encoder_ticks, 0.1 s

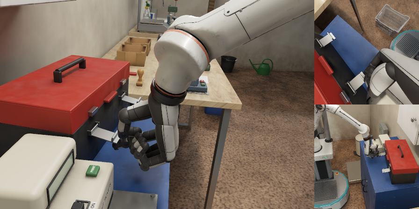R joints -68 23 102 -26 42 149, 353 618 63, 11 78 -61, 30 -62 -73, 0, tips 30 62 114, 25 65 176, 9 62 106, -14 57 93, -31 55 85. Torso joints 521. Camera -168 523 396, 92 3 -39, 6 -100 7
1280,2315,3203,1757,2523,3745,0,30,62,114,25,65,176,9,62,106,-14,57,93,-31,55,85,521

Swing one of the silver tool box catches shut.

1279,2296,3183,1758,2564,3719,0,29,63,114,25,68,177,9,62,106,-14,57,93,-32,55,85,521
